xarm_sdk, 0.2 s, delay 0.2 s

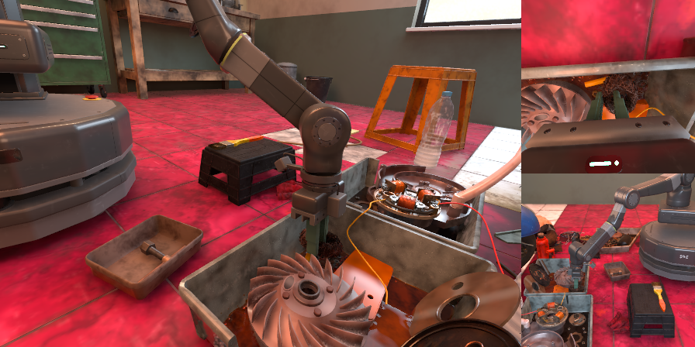R 574 502 61, 9 2 -100, -28 96 0, 18. Camera 856 171 378, -76 52 -39, 55 84 5
arm.set_servo_cartesian([574.5, 502.2, 61.0, -179.9, 5.4, -163.8])
arm.set_gripper_position(140)

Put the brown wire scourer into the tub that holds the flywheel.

arm.set_servo_cartesian([576.2, 502.9, 41.9, -180.0, 5.6, -163.8])
arm.set_gripper_position(96)
